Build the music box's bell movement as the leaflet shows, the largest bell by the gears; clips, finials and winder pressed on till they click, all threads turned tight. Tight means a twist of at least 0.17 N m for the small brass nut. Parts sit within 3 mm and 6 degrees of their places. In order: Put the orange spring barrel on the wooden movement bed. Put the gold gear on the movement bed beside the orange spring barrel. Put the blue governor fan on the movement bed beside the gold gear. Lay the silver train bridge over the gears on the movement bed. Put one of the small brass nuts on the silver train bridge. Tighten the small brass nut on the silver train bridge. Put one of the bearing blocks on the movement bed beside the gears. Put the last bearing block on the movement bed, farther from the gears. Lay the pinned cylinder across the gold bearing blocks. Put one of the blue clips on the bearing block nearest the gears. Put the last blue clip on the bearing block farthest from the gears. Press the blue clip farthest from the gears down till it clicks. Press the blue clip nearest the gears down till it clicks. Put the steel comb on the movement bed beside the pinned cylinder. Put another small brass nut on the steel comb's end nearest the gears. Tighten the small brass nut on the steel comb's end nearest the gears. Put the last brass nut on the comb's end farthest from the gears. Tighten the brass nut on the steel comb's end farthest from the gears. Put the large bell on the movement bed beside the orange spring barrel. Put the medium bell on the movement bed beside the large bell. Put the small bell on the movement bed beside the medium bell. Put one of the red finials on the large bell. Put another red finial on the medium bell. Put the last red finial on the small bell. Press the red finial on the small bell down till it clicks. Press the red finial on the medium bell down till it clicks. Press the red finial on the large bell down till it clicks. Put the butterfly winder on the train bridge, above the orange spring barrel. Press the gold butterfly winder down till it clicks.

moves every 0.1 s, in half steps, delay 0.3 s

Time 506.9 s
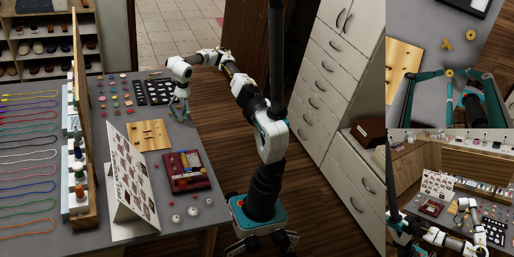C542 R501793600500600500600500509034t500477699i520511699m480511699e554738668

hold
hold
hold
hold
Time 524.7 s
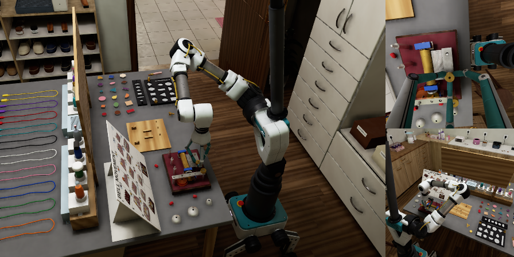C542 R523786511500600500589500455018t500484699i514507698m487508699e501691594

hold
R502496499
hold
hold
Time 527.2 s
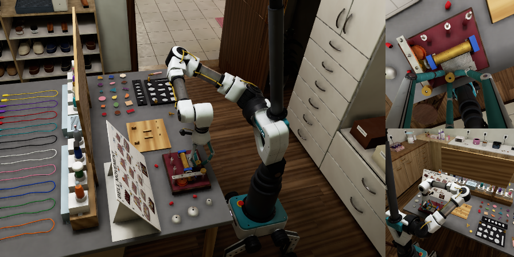C542 R523786511500600499553501585030t500478700i519510700m481511699e495703595

R504498498499364503500e490536502
R504498498499366503500
R504498498501366502500e491530499
R504498498500366500500
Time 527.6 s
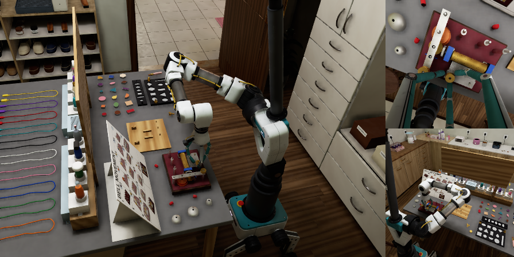C542 R523786511501600499485501599030t500478700i519510700m481511699e493710595

R504498498500364500500e493530499
R504498498500364500500
R504498498501364502500
R502500499499366503500e494530501
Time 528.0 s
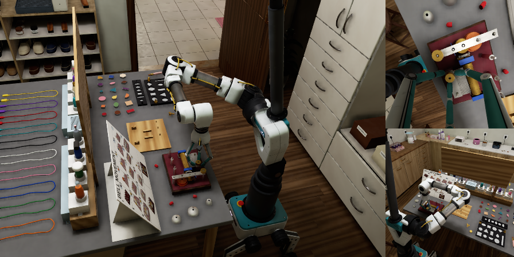C542 R523786511501600499413502549030t500478700i519510700m481511699e491715594

R502498499498366501500
R502498499500366500500
R502498499501366502500e495526498
R501498497501366502500
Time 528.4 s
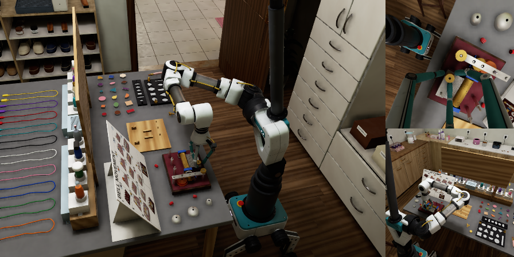C542 R523786511501600499404501471030t500478700i519510700m481511699e490720593

R504498498501372502500
R504498498500410500500
R504498498500452500500
R502498499
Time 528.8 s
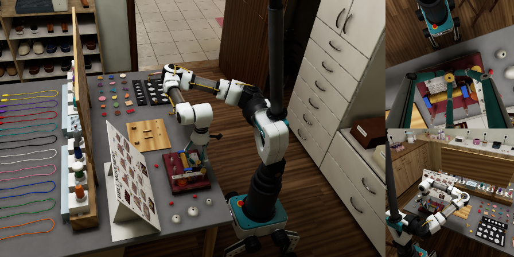C542 R523786511501600500455500411030t500478700i519510700m481511699e489724592

hold
hold
hold
R504498498500502500500t500506500i495498500m504498500
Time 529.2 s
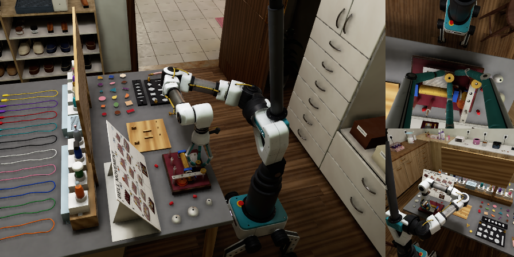C542 R523786511501600500493500400030t500478700i519510700m481511699e488727591

R504498498500504500500
R504498498500506500500t500505500i495498500m504498500
R502498499501508502500t500503499i497498499m503498499
R501498497501514502500t500508497i492495497m509494497
R501498497500522500500t500510496i489493495m512493495e503492507
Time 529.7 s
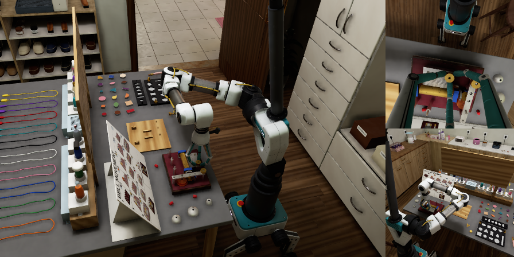C542 R523786511501600500492500400023t500483700i515509700m484509700e488727591

R503498497500556500500i489494496m511493496
R504498498500594500500i488495496
R504498498500620500500t500510497m510492496e507480510
R503496497500630500500
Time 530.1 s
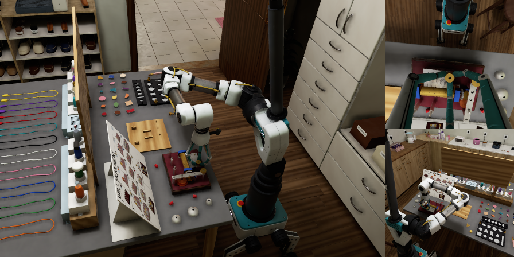C542 R523786511501600500482500402019t500484699i514507699m486509699e488726591

R501496497500634500500i488494495m512491495
R501498497502634499500t500512496i486492494m514490494e507476510
R501498497502634499500m515490494
R502496499503634501500t500513495i485492494m516490493
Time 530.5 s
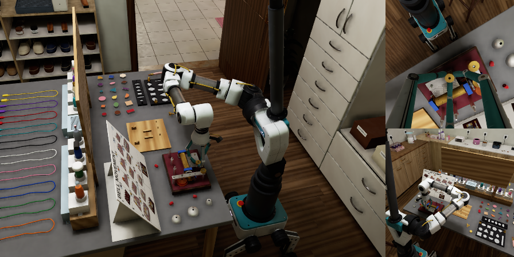C542 R523786511501600500423501436019t500484699i513508699m485509699e489722592

R504496498501634502500t500514496i484491494m517489493e507474512
R504496498501634502500
R502496499500634500500t500513496
R502496499500634500500e510474513
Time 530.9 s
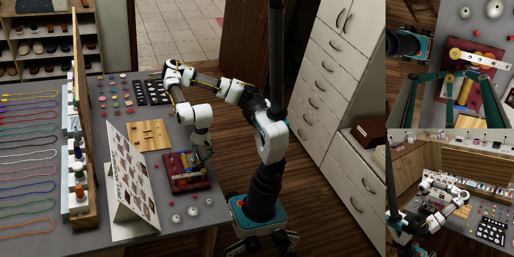C542 R523786511501600501401501511018t500485699i513508699m486508699e490718593

R502496499500634500500
R504496498500632500500e513468510
R502496499500632500500t500510496i486492494m514490494
R502496499502634499500t500508497i489493495m511492495
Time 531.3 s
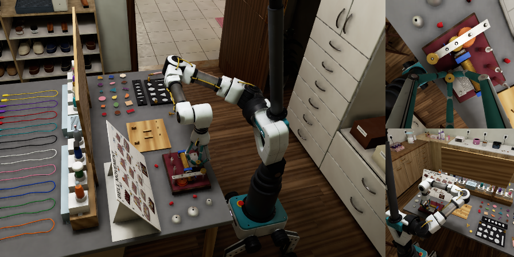C542 R523786511501600500439501579018t500485699i513508699m486509699e491713594

R504496498502634499500e513468510
R504496498503634501500i488494496
R504496498501634502500
R504496498501634502500t500509497i487494495m511491495e516464506
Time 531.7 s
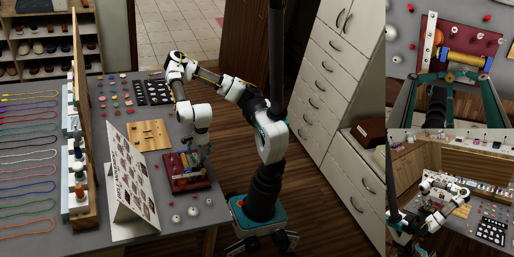C542 R523786511501600500514500599019t500485699i514508699m486509699e493707595

R504496498500634500500t500511497i484493494m513490495
R504496498500634500500t500509498i486494495m511491496
R504496498502634499500i487494496m510492496e518464506
R504496498502634499500t500510497i486493495m512491495
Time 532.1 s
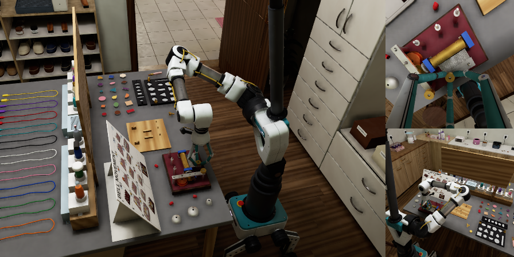C542 R523786511500600500581500559019t500485699i514508699m486509699e496701595

R504496498502634499500t500512496i484492494m514490494
R504496498500632500500t500514495i482491493m516489493e526458500
R504496498501632502500
R503496497501626502500i482492493
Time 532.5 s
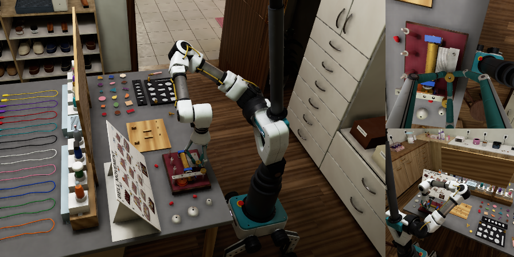C542 R523786511501600500600499493019t500484699i513508699m486508699e499694594

R503496497500590500500t500511496i486493494m513491494
hold
R501496497500516500500t500513496i484492494m515490494
Rt500512497i486493495m514492495
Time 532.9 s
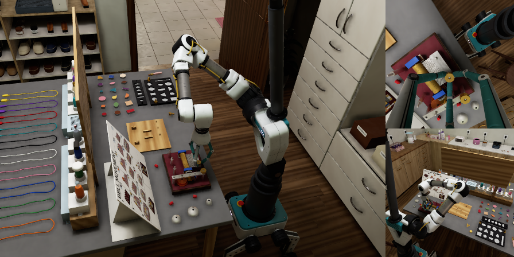C542 R523786511500600500566500424018t500484699i513508699m486508699e504686593

Rt500509497i489495496m511493496
Rt500510497i488494496
Rt500505499i494497498m506496498
R502496499500498500500t500501500i499500500m500499500
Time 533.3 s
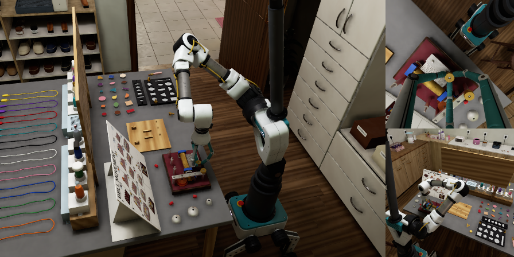C542 R523786511500600500548500413019t500484699i513508699m486508699e505684593

R502496499500494500500t500499500i501500500m499500500
R502496499500492500500t500499500i501501500m499501500
R504498498500492500500t500498499i501501499m498501499
Rt500497500i502501500m498501500
R504500498501474502500i502501500
R502500499500432500500i502501500
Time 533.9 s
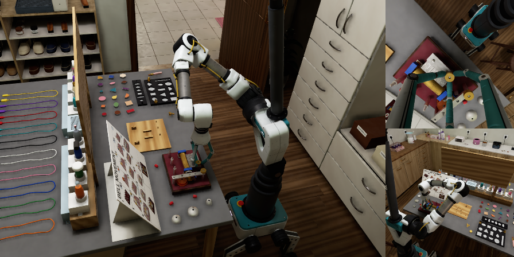C542 R523786511500600500551500414022t500482699i515509699m484509699e504685593

R502498499498394501500t500499500i502501500m499501500
R500498500498374501500t500499500e478544514
R500498500498368501500m499501500
R502498499500366500500
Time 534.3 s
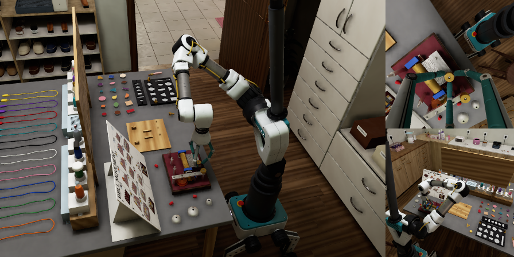C542 R523786511500600500570500429027t500479699i517510699m483510699e503686593

R502498499500366500500
R502500499500366500500e480544504
R504498498500366500500
R503498497498364501500
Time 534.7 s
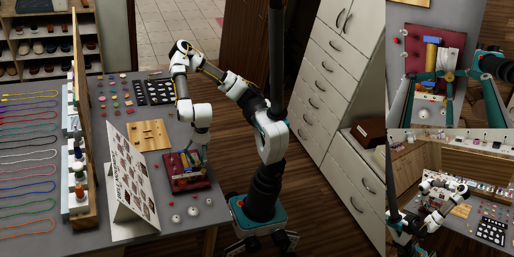C542 R523786511501600499600499500029t500479699i518510699m482510699e499694595

R503498497498364501500e484538504
R501498497498364501500
R502498499498366501500
R504498498500366500500
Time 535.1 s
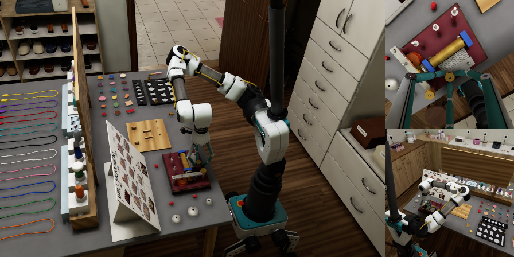C542 R523786511501600499569499572029t500479699i518510699m482510699e496701595

R504498498500366500500e488534498
R503498497500366500500
R503498497498366501500
R504500498498364501500e491534499
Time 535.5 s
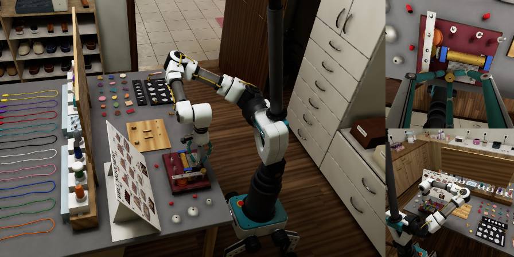C542 R523786511502600500506500600029t500479699i518510699m482510699e493708595

R502500499498364501500
R502498499500364500500
R504498498500366500500e493528499
R504498498500366500500
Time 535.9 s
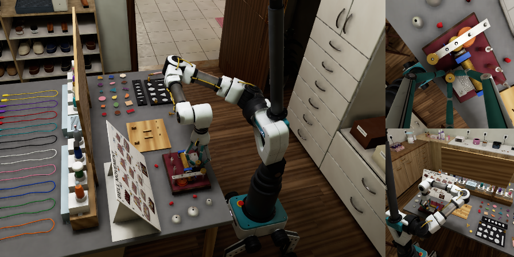C542 R523786511501600500425501566029t500479699i518510699m482510699e491713594

R504498498500366500500
R504498500500366500500
R502498499500366500500e494532501
R502498499498364501500
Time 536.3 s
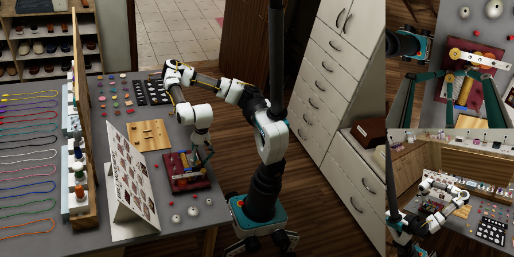C542 R523786511501600501400501491029t500479699i518510699m482510699e490718592

R502498499498364501500e497524503
R502498499500364500500
R502498499500390500500
R504498498500432500500
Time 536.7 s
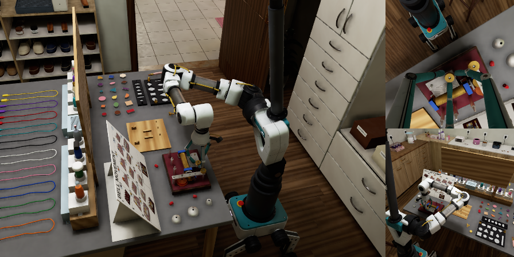C542 R523786511500600500438500422029t500479699i518510699m482510699e489723592

hold
hold
hold
hold
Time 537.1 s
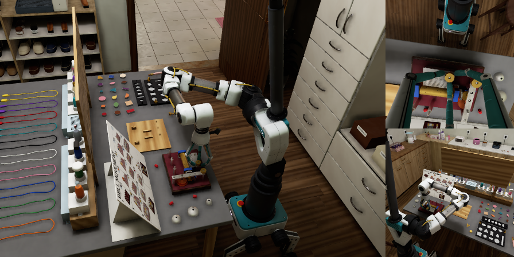C542 R523786511500600500489500401029t500479699i518510699m482510699e488726591

R502498499500502500500t500505500i497498500m503498500
R502498499500504500500
R502498499500506500500t500505500i497498500m503498500
R502498499501510502500t500501500i497498500m503498500
R503498497501514502500t500504499i496498499m505497499
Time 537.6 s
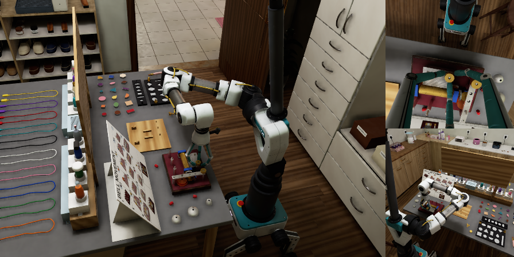C542 R523786511500600500493500400028t500480699i518510699m482510699e488727591

R503498497500522500500t500507497i492496497m508495497
R504498498500556500500t500509497i491496497m509495497e504488509
R502498499500592500500t500510497i490495497m511493496
R504498498500620500500t500510497i489495496m511492496
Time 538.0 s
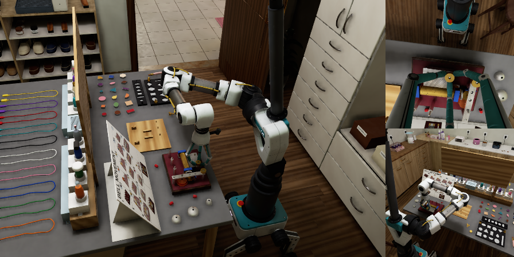C542 R523786511500600500486500401021t500483700i515508699m485509699e488726591

R503498497500630500500t500509497i488495496e505478511
R501498497500634500500i488496496m511491495
R501496497500634500500t500510496i487495495m513490494
R501496497500634500500t500512496i485494494m515488493e507476512
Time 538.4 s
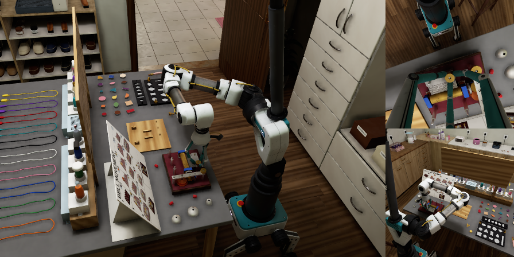C542 R523786511500600500445500416019t500485699i514507699m486509699e489724592

R502496499500634500500t500513496i483493494m516487493
R502496499500632500500
R502496499500632500500e509474511
R502496499500634500500m517488493
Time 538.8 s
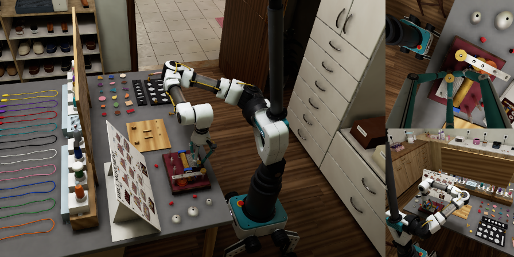C542 R523786511500600500400500491019t500485698i514507698m486509699e490719592

R502496499500634500500
R502496499500634500500e511472511
R502496499500634500500
R502496499502634499500
